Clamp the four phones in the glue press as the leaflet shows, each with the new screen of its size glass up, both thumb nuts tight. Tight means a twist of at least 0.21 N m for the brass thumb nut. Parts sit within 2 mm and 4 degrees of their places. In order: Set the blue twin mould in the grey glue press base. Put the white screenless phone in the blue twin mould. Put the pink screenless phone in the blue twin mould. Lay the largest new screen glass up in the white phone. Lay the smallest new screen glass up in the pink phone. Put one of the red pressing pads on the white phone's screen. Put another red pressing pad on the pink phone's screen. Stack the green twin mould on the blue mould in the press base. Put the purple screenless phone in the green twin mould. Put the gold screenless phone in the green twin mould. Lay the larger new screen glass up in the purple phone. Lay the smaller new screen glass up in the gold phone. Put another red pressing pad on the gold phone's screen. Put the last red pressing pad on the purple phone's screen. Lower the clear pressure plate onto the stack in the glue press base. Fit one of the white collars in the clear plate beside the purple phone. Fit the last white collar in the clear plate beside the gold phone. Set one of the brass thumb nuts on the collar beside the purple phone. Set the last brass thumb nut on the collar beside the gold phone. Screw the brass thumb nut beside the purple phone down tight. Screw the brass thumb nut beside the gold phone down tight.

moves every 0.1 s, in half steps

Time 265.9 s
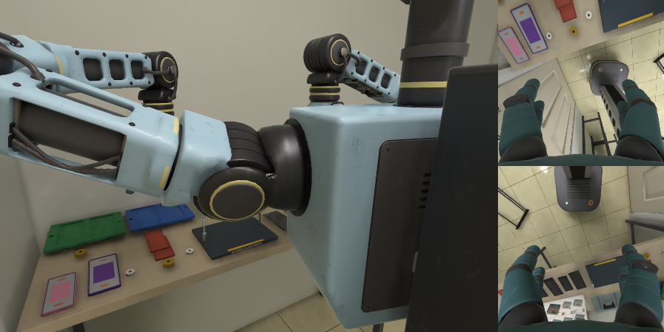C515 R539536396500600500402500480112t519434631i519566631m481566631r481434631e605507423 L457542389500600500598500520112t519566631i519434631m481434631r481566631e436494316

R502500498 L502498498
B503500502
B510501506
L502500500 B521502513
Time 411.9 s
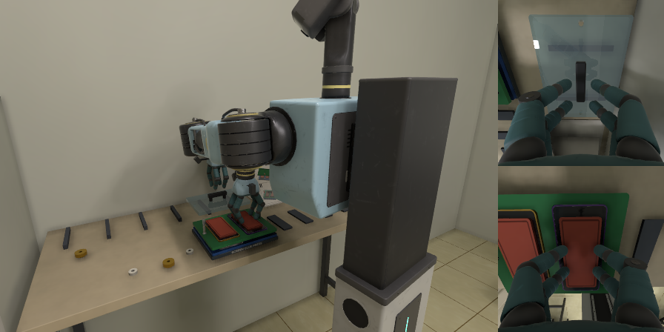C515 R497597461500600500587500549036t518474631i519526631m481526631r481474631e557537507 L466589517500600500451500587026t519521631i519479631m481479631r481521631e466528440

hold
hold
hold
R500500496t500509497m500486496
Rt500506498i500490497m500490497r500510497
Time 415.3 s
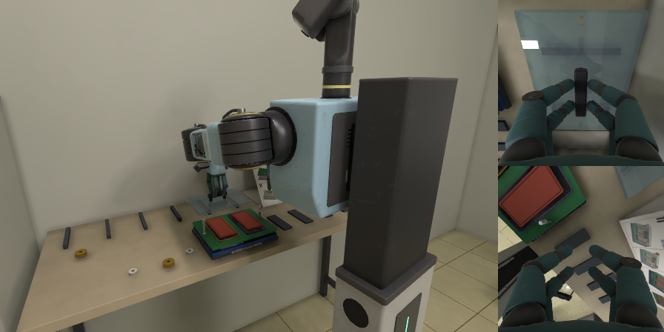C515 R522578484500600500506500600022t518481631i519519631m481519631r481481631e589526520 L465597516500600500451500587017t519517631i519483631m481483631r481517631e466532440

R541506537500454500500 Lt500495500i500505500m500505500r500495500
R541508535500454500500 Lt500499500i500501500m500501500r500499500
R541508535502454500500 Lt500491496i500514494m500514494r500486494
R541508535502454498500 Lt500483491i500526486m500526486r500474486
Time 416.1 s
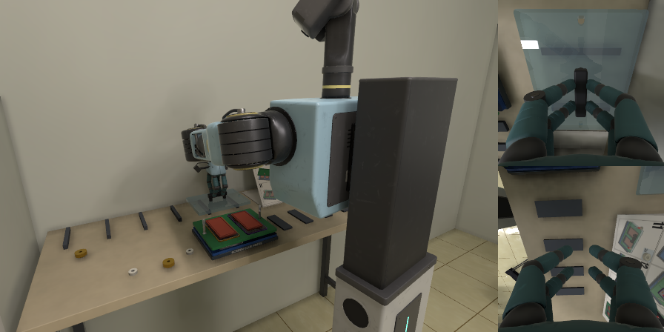C515 R537581498499600500450500586022t518481631i519519631m481519631r481481631e609526519 L465598516500600500451500587011t519513630i519486631m481486630r481514630e466532440

R537506533502458500500
R525504521502472498500
R514502508
R504500500500496498500
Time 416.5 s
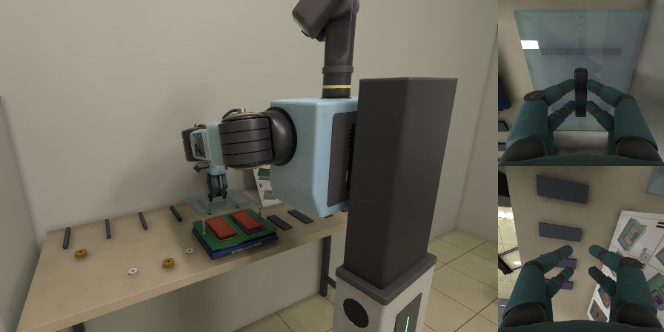C515 R541582502500600500437500577022t518481631i519519631m481519631r481481631e616525517 L465598516500600500451500587011t519513630i519486631m481486630r481514630e466532440

hold
hold
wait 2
R498498496
R496498494 L500496496
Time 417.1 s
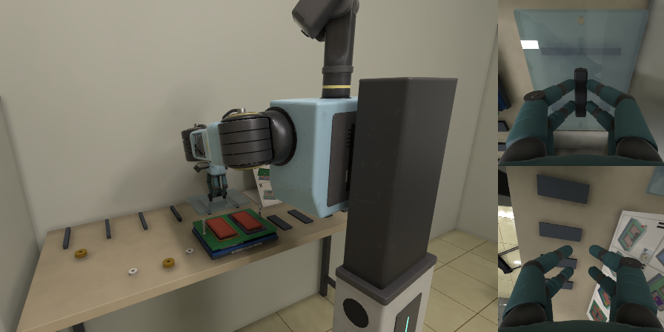C515 R541582502500600500436500577022t518481631i519519631m481519631r481481631e616525517 L465598516500600500451500587011t519513630i519486631m481486630r481514630e466532440

hold
hold
hold
L504478482
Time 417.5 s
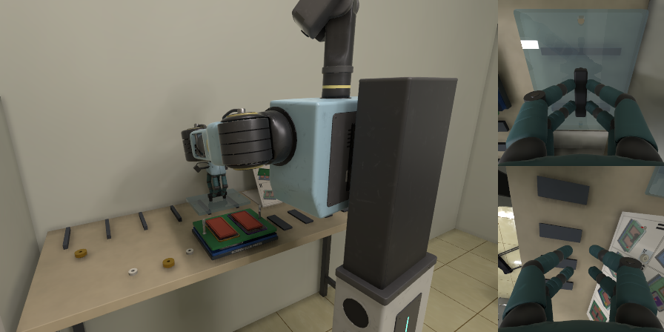C515 R541582502500600500436500577022t518481631i519519631m481519631r481481631e615525517 L465598516500600500451500587011t519513630i519486631m481486630r481514630e466532440

L511458466
L520436438
L528424413
L535420393
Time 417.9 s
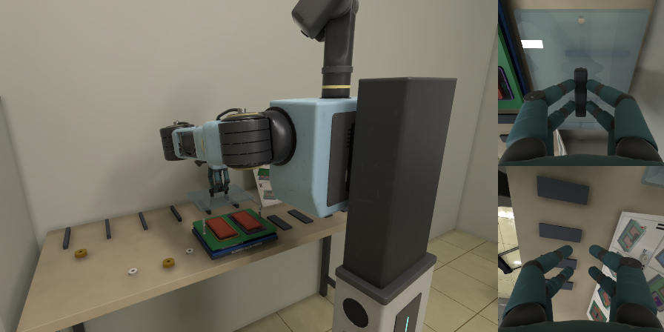C515 R540582502500600500436500577022t518481631i519519631m481519631r481481631e615525517 L469588506499600501451499587011t519513630i519486631m481486630r481514630e455529432

L539426383
L541434379
L541448377e448480429
L543460373e454486427
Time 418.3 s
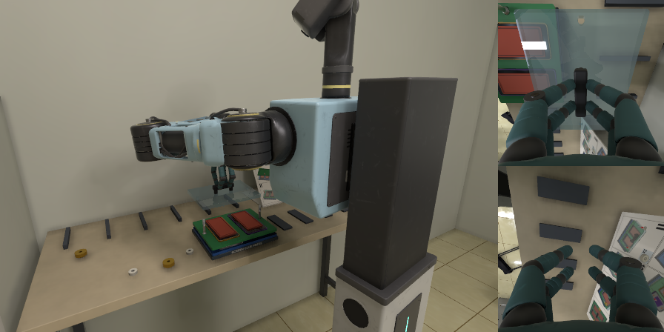C515 R540582501500600500436500577022t518481631i519519631m481519631r481481631e615525517 L476578486499600501451498587011t519513630i519486631m481486630r481514630e442526418

L543474371e460492427
L545488369496502498500e466498429
L543498373e472498433
L537502391e481502447
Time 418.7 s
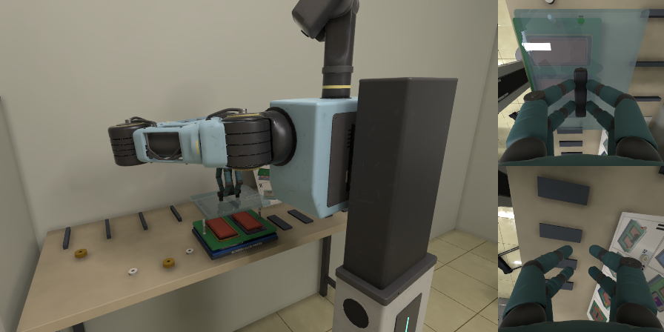C515 R540582501500600500436500577022t518481631i519519631m481519631r481481631e615525517 L483576464499600501451499587011t519513630i519486631m481486631r481514630e436525406

Re498492502 L530500415
L519500446
hold
hold
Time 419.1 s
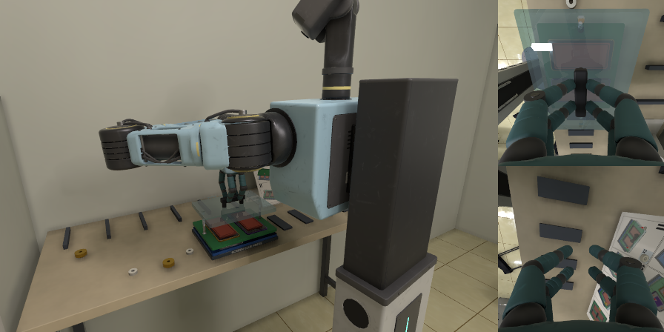C515 R540582501500600500436500577022t518481631i519519631m481519631r481481631e615524517 L486577455500600500451500587011t519513630i519486631m481486630r481514630e434525400

hold
hold
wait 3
L502496500
hold
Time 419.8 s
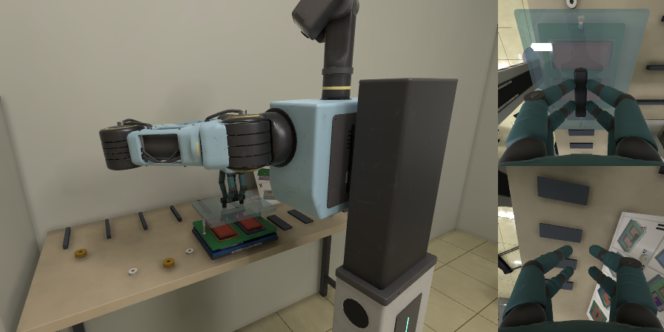C515 R540582501500600500436500577022t518481631i519519631m481519631r481481631e615524517 L486577455500600499452500587011t519513630i519486631m481486630r481514630e434525400

hold
Lt500480490
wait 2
L500500498
L500504498500500498500
L500508498
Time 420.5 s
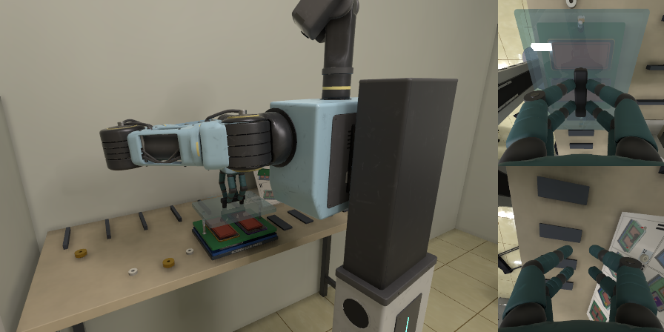C515 R540582501500600500436500577022t518481631i519519631m481519631r481481631e615524517 L486577455500600499452501587011t519513630i519486631m481486630r481514630e434525400

L500508496
L500506496
L502504496
L502504498
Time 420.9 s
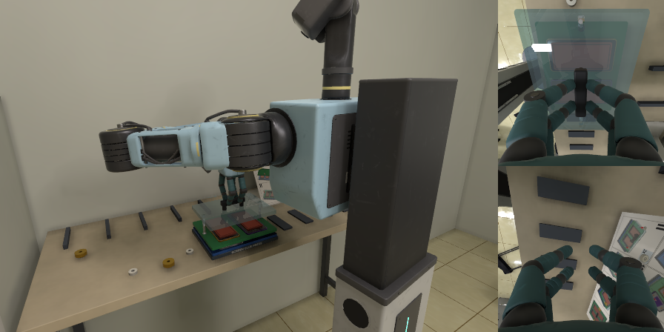C515 R540582501500600500436500577022t518481631i519519631m481519631r481481631e615524517 L486579455501600499452501587011t519513630i519486631m481486630r481514630e434526399

L502504498
L500504498
L502504498
hold
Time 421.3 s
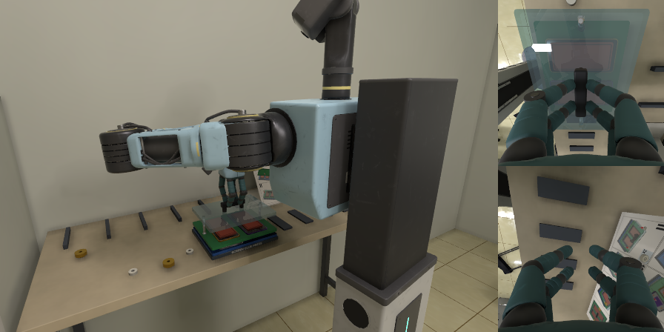C515 R540582501500600500436500577022t518481631i519519631m481519631r481481631e615524517 L486581455501600499452501587011t519513630i519486631m481486630r481514630e434527399

hold
L502496498
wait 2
L502508498
L502520498
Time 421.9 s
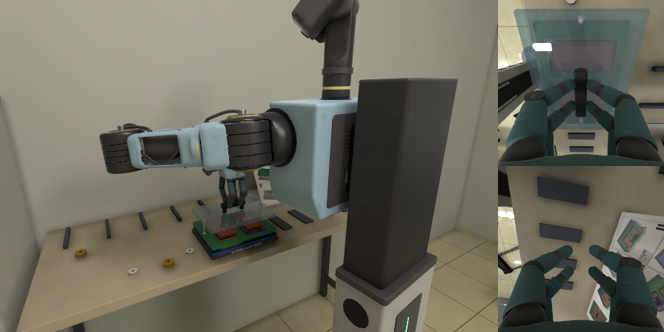C515 R540582501500600500436500577022t518481631i519519631m481519631r481481631e615524517 L486582455501600499451501587011t519513630i519486631m481486630r481514630e434527399

L502528498
L502530498
L502528498
L502526498
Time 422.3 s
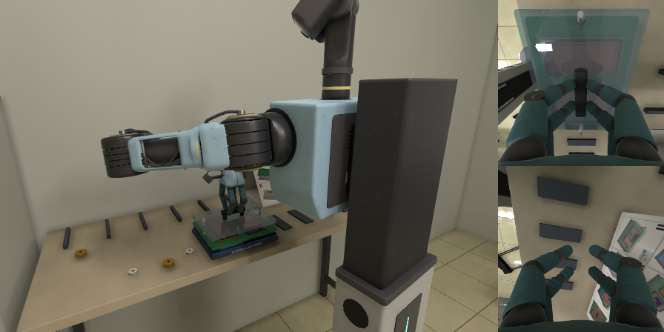C515 R540582501500600500436500577022t518481631i519519631m481519631r481481631e615524517 L486588455501600499451501587011t519513630i519486631m481486631r481514630e434530399

L502516498
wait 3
L502502498t500490496i500518492m500518492r500483492
Lt500499500i500499500m500499500r500500501
Lt500502500i500498500m500498500r500502500
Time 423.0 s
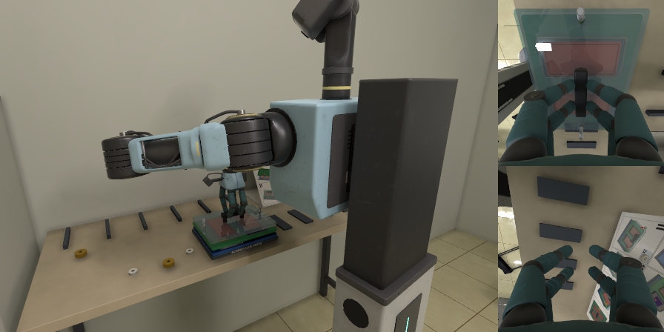C515 R540582501500600500436500577022t518481631i519519631m481519631r481481631e615524517 L486589455501600499451501587013t519514630i519485631m481485631r481515631e434531399

Lt500504500i500496500m500496500r500504500
Lt500504500i500496500m500496500
Li500497500r500503500
Lt500502500
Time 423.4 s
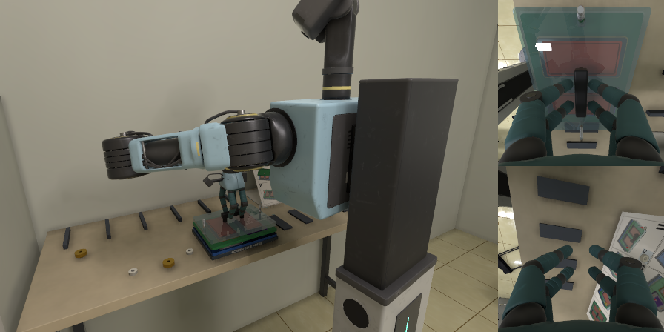C515 R540582501500600500436500577022t518481631i519519631m481519631r481481631e615524517 L486590455501600499452501587022t519519631i519481631m481481631r481519631e434531399

Lt500502500i500499500r500502500
Li500499500m500499500r500502500
L500498500m500499500
Lt500501500i500499500
L500496500
L494490494500512500500
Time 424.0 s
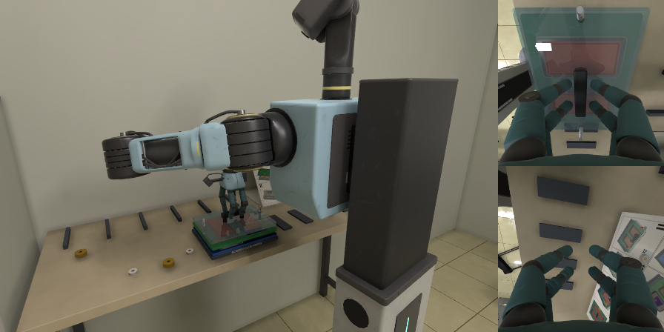C515 R540582501500600500436500577022t518481631i519519631m481519631r481481631e615524517 L486590455501600499452501587025t519521631i519479631m481479631r481521631e434531399

L484478484500536500500
L475474473500562500500t500498499i500503499m500503499r500497499
L465476467500580500500t500496499i500507498m500507498r500494498
L461482463500588500500t500499500i500502500m500502500r500498500e491476450
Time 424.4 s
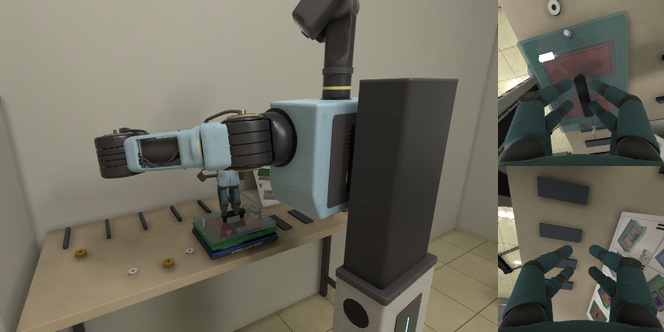C515 R540582501500600500436500577022t518481631i519519631m481519631r481481631e615524517 L483586452501600499480501598022t519519630i519481630m481482630r481519630e433529394

L459486463500592502500t500498500i500505499m500505499r500495499
L459490461500594502500t500502501i500497501m500496501r500503501
L457494461500594500500r500503501
L457494461500594500500m500496501
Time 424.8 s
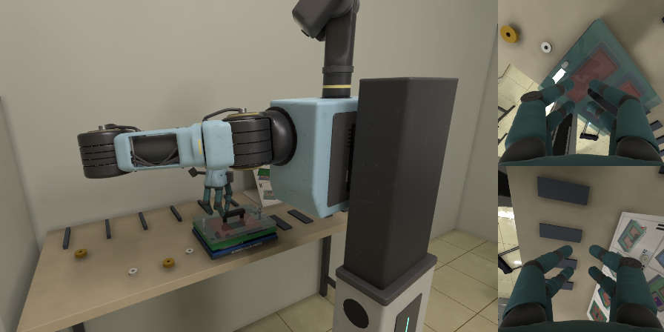C515 R540582501500600500436500577022t518481631i519519631m481519631r481481631e615524517 L476584446500600499529501596020t519519631i519483630m481483630r481517630e431525383

L457494461500594500500
L459496461500596500500
L459498461500594500500
L459500461500594500500
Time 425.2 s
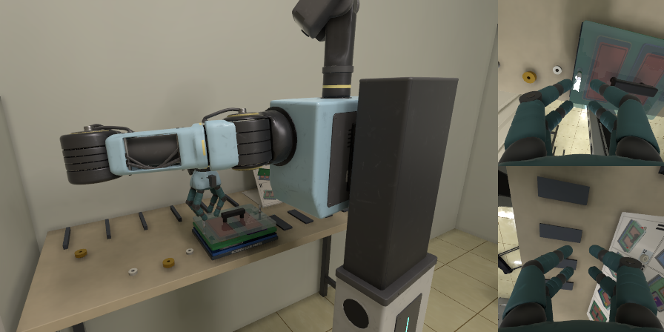C515 R540582501500600500436500577022t518481631i519519631m481519631r481481631e615524517 L467583439500600500580500560023t519520631i519481631m481480631r481520631e432524371

L459502463500594502500
L459508463500594502500
L459514463500594500500
L463522465500594500500
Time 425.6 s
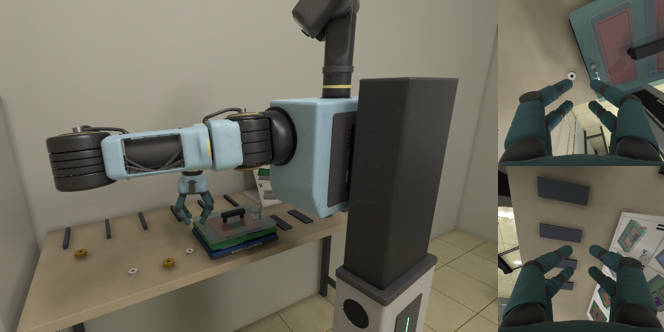C515 R540582501500600500436500577022t518481631i519519631m481519631r481481631e615524517 L460585433500600500600500507023t519520631i519481631m481480631r481520631e434523361

L467530469500594500500
L473542475500584502500
L478554481498566502500
L486562486500542500500
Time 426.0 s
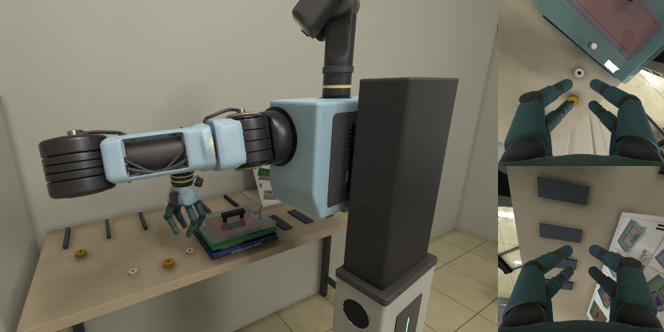C515 R540582501500600500436500577022t518481631i519519631m481519631r481481631e615524517 L455592428500600500591500458023t519520631i519481631m481480631r481520631e436524355

L492566490500522500500
L498556494
hold
L502512498
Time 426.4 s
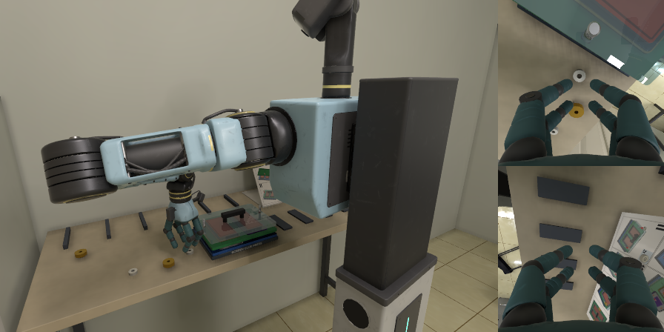C515 R540582501500600500436500577022t518481631i519519631m481519631r481481631e615524517 L453602427500600500586500449023t519520631i519481631m481480631r481520631e436526355

hold
hold
hold
L498514502
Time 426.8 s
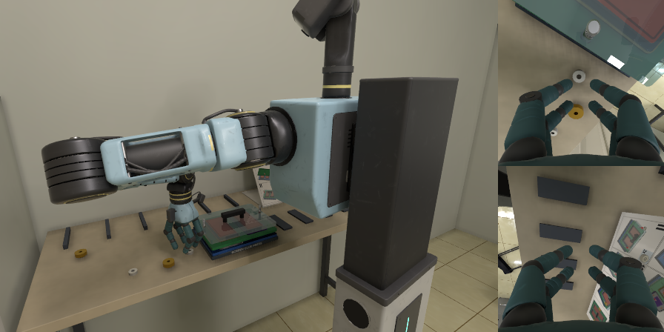C515 R540582501500600500436500577022t518481631i519519631m481519631r481481631e615524517 L453602427500600500586500449023t519520631i519481631m481480631r481520631e437526355

L496528504
L498538502e493504520
L500536500e496506516
L500524500e496500512
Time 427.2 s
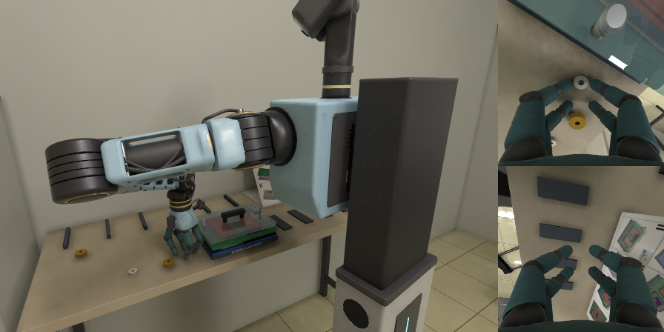C515 R540582501500600500436500577022t518481631i519519631m481519631r481481631e615524517 L453608427500600500586500449023t519520631i519481631m481480631r481520631e436527357

Le500506504
hold
L502502498t500495500i500504500m500504500r500495500
hold
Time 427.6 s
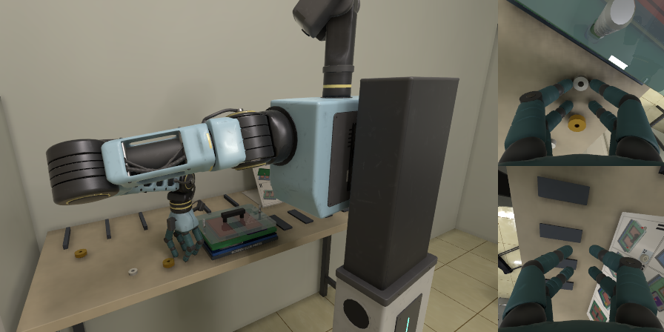C515 R540582501500600500436500577022t518481631i519519631m481519631r481481631e615524517 L453609427500600500586500449021t519519631i519482631m481481631r481518631e436527358

Li500504500
Lt500500501i500499500m500505500r500495500
Lt500501500m500504500r500495500
Lm500504500
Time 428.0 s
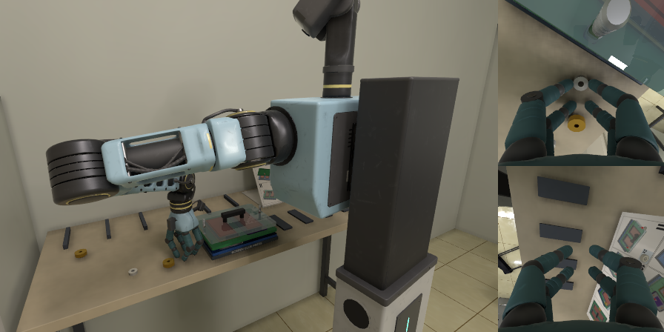C515 R540582501500600500436500577022t518481631i519519631m481519631r481481631e615524517 L453609427500600500586500449020t519518631i519482631m481486631r481513631e436527357

Lm500504500r500495500
Lm500504500r500495500
Lm500504500
Lm500504500r500495500
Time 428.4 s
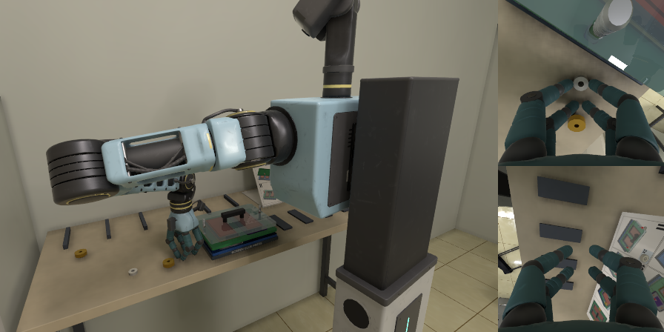C515 R540582501500600500436500577022t518481631i519519631m481519631r481481631e615524517 L453609427500600500586500449020t519518631i519481631m481490631r481509631e436527358

Lm500504500r500495500
Lm500504500
Lr500499500
Lt500496499i500506499m500505498r500495498
Lt500495499i500507498m500506497r500493497
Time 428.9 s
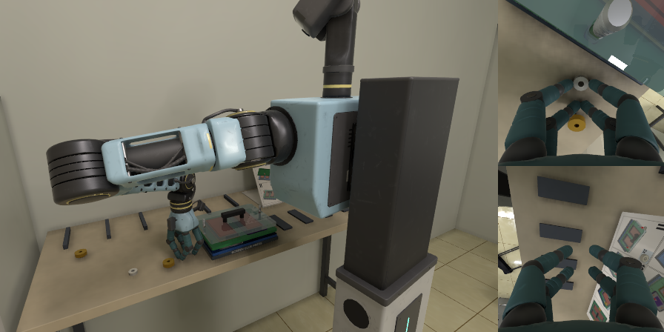C515 R540582501500600500436500577022t518481631i519519631m481519631r481481631e615524517 L453609427500600500586500449019t519518631i519482631m481493631r481507631e436527358

hold
hold
Lt500496499m500506498
hold
L500500500
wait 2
